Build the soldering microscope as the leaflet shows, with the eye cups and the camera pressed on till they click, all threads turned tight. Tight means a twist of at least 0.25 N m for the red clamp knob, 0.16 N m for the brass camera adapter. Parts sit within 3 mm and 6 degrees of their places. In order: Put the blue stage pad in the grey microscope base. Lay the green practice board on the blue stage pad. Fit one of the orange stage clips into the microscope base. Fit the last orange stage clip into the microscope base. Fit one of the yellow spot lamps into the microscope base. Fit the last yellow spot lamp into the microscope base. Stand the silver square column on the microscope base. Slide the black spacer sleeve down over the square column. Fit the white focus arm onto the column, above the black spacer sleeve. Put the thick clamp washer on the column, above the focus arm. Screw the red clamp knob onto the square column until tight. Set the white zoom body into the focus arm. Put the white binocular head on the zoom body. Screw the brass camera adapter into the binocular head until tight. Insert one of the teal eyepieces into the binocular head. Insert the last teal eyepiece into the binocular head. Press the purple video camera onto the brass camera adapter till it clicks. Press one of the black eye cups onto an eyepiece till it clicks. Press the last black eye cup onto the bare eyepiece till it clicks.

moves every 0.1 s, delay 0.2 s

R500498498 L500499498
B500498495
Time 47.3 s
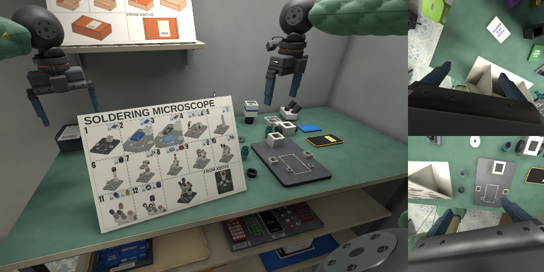C532 R562558391500600500582500557110e662501312 L414564370500600500582500557110e343526267

B499494482
R501499499 B499489465
B498484450
B498480438
L501498499 B497479433
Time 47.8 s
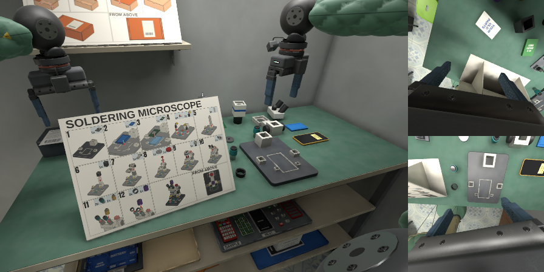C532 R563557391500600500582500557110e661501315 L415564371500600500582500557110e343526264

B497479434
B497481439
B498484450
B499489466
B500494483
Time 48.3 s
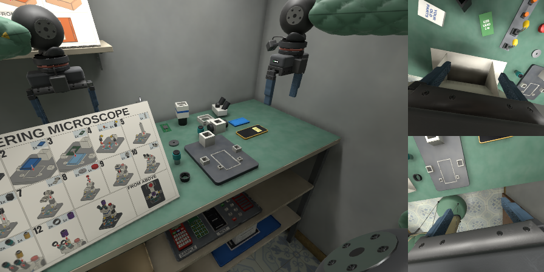C532 R562558391500600500582500557110e661501311 L414564370500600500582501557110e343525266

hold
hold
hold
hold
hold
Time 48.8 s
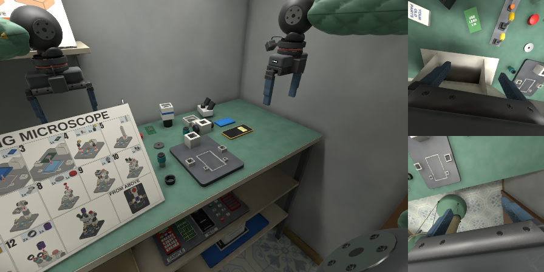C532 R562557391500600500582500557110e662501313 L414564370500600500582500557110e343526266

hold
hold
hold
hold
hold
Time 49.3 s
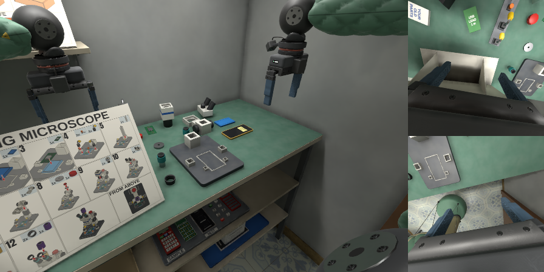C532 R562558391500600500582500557110e662501312 L414564370500600500582500557110e343526267

hold
R501499500500501500500
R502499501500502501500
R504499503500503501500e501509508
R505500505500504501500e503514510
R507502508500506502500e503516511
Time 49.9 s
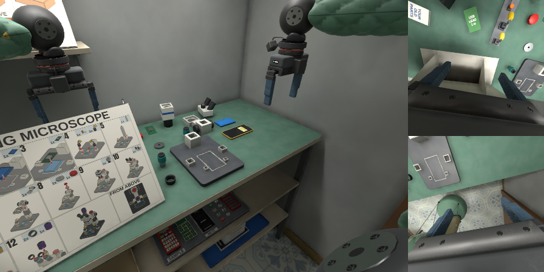C532 R563558392500600499583501555110e662501312 L414564370500600500582500557110e343526267

R509502511501507502500e504517510
R510503512501508503500e504520511
R510504513500510503500e505523512
R511505516500511503500e505526514
R512507518499511503500e505529515
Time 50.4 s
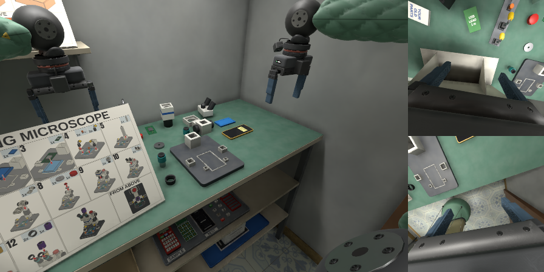C532 R567560397496600500589504546110e665509314 L414564370500600500582500557110e343526267

R512509519499512504500e504531516
R511511520499513504500e503534518
R510512521499514503500e501535520
R509514523498515503500e500538522
R507515524497515503500e498539524
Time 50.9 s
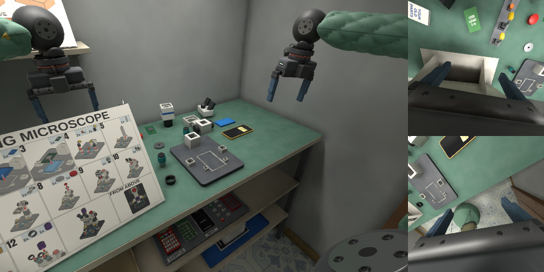C532 R573565407489599500596511526110e668522318 L414564370500600500582500557110e343526267

R505516525497514503500e496538525
R502518525497514503500e493539527
R500519526497515502500e491537527
R497519526497515501500e488537529
R494519527496515501500e486536530
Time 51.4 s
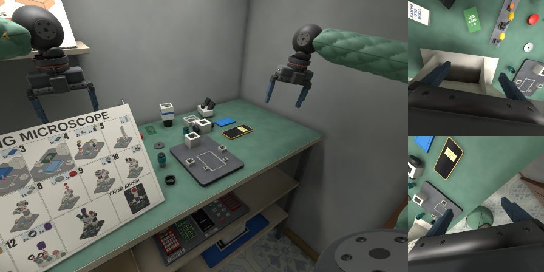C532 R576574421482598498598518498110e668540327 L414564370500600500582500557110e343526266

R490518527496515501500e482534534
R487518527496514500500e479530533
R485516527497514499500
R482516526497514499500
R480513525497513498500e472522534 Le503504506
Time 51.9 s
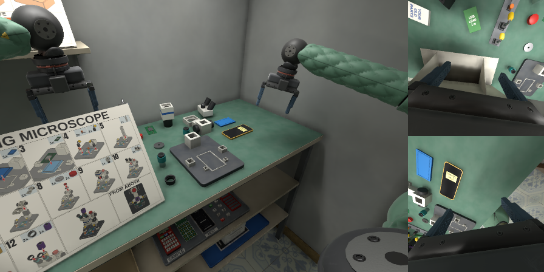C532 R572585436480598496594518470110e661555340 L414564370500600500582500557110e343526266

R478511525497512498500e471518534
R475508527497513497500e467515536
R473506525498512496500e466510535
R474503522499512496500e467506532
R475500519499511496500e468504529
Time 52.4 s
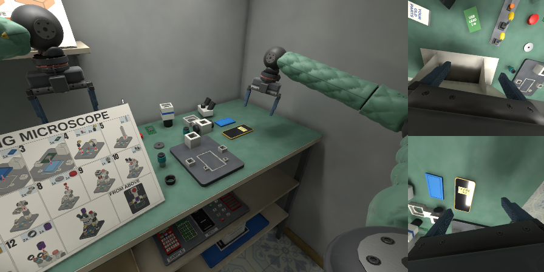C532 R562592450482598494584513448110e649564356 L414564370500600500582500557110e343526266

R475498519499511496500e467502528
R476496518500510496500e467499527
R477495516501509495500e469500523
R478494515501509495500e470497522
R479492514501508496500e471494520
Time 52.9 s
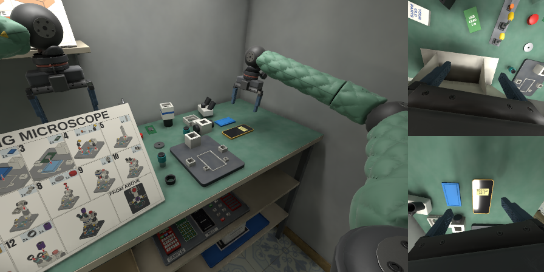C532 R549593461488599494573505431110e635564368 L414563370500600500582500557110e343526266

R482490512501507496500e473494518
R484489510502507496500e474494517
R486491509502507497500e476497515
R486491508502506497500e477496513 Le503503506
R489491506501504497500e480496511
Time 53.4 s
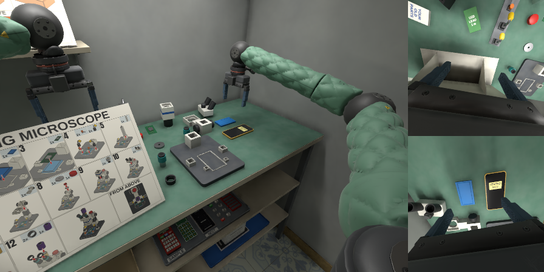C532 R539590469495600497562501422110e623561376 L415564370500600500582500557110e344526266

R491491504501503498500e482495510 Le503502505
R493493503501503499500
R495495502501502499500
R497495500501501499500
R499497499
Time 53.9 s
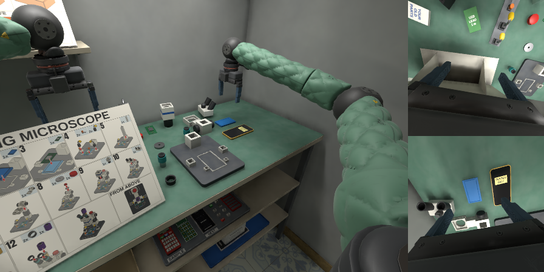C532 R533587473499600499555500417110e617558380 L415564369500600500582500557110e344525265

hold
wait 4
R500496497
R500495497
hold
hold
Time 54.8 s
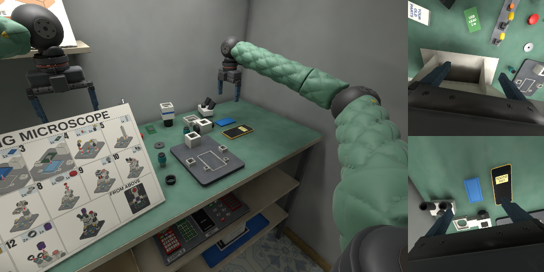C532 R533586473500600500555500416110e616558380 L415564369500600500582500557110e344525265

R499499498
R499505498
R499512498500500500469
R499523498
R498531499
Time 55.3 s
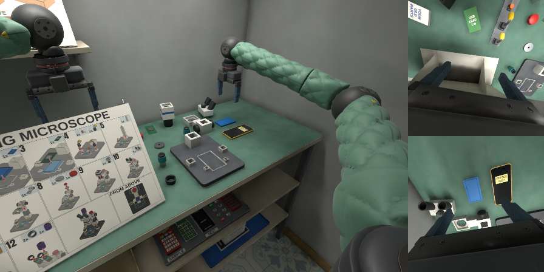C532 R533588473500600500555500416110e616558380 L415564370500600500582500557110e344525265

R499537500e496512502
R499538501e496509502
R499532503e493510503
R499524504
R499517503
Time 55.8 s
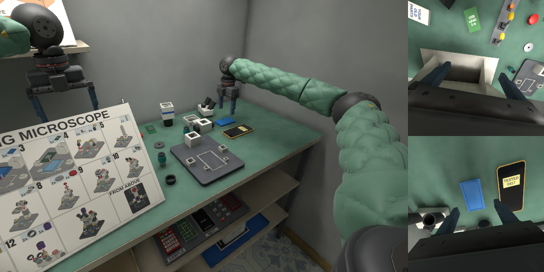C532 R532605473500600500555500416079e617562380 L415563370500600500582500557110e344524265

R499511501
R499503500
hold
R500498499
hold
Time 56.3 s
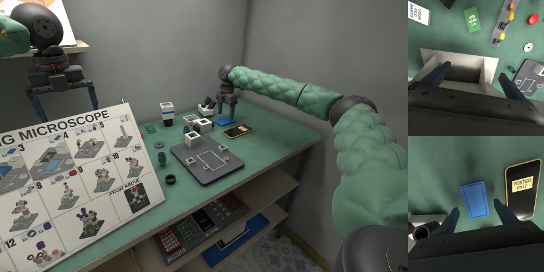C532 R532613475500600500555500416079e616565380 L415563369500600500582500557110e344525265

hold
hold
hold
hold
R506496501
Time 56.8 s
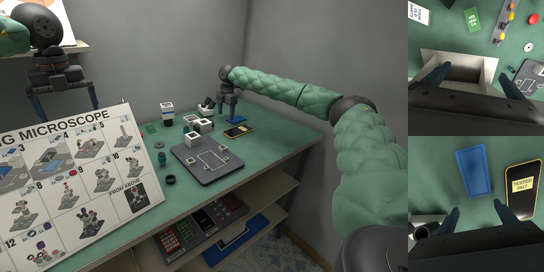C532 R532613475500600500555500416079e616565380 L415563370500600500582500557110e344525265

R513494503
R521491507
R527490509
R526494509
R522499507
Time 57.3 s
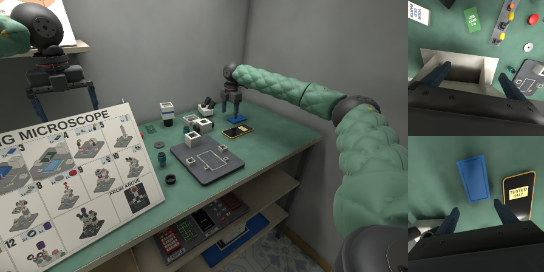C532 R538611478500600500555500416079e618565379 L415563369500600500582500557110e344525265

R511504504501500500500
R505506501
R501504499
hold
hold
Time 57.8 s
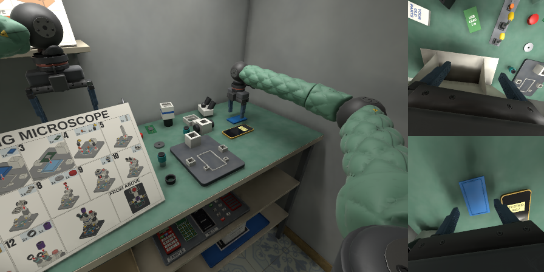C532 R546613481500600500555500416079e621565378 L414563370500600500582500557110e344525265

R501502499
R503507499e494502503
R503510499e494502503
R502511499
R500509498499500500500
R500505499
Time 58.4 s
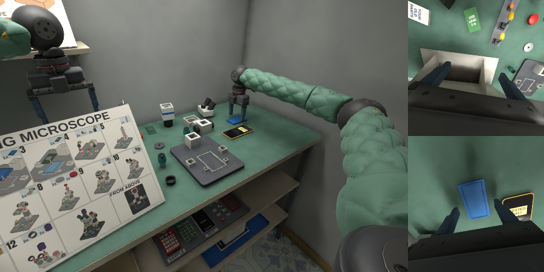C532 R547616481500600500555500416079e621566377 L415564370500600500582500557110e344525265

hold
hold
R499497498501500500470
hold
R500498499
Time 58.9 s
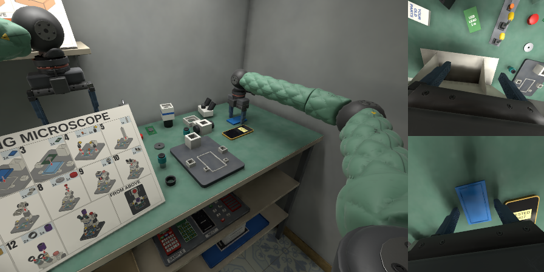C532 R547621481500600499555500416079e621567377 L415565369500600500582500557110e344525265

hold
hold
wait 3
R499490496
R497483491500499500500
R492479479500495500500
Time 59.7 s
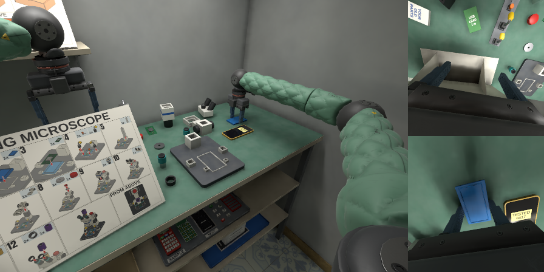C532 R547621481500600500555500416057e621567377 L415565370500600500582500557110e343525265

R486481465500490500500
R481485451500480500500
R478489442499471500500
R476490439499466501500
R475490439499465501500e511496493
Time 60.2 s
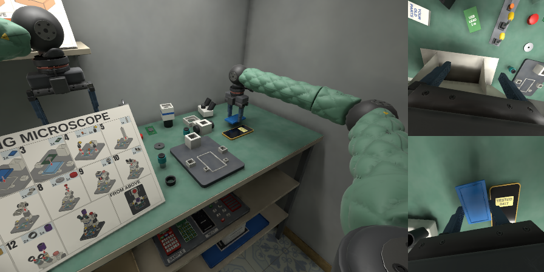C532 R542613468500600501567500426057e627566373 L415565369500600500582500557110e343525265

R475490438499465500500
R475489437499465500500
R476489439499465500500
R476490438500464500500
R476491438500465500500
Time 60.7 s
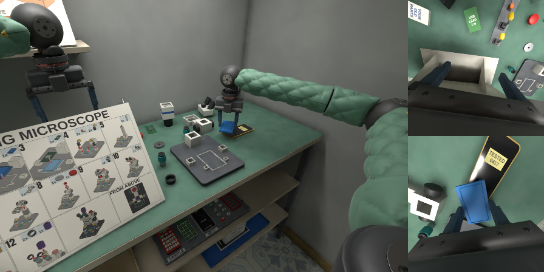C532 R529607436500600500598500479057e635563368 L414563370500600500582500557110e344525266

R475491438499465500500
R476495441499468500500
R478500447499473500500e492500507
R483508457499481500500e493501506
R488514469500489500500
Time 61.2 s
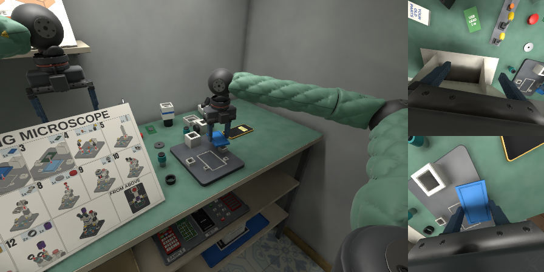C532 R517604405500600500592500540057e637563367 L415563370500600500582500557110e344525266

R493517482500495500500
R497513492
R499506498
hold
hold
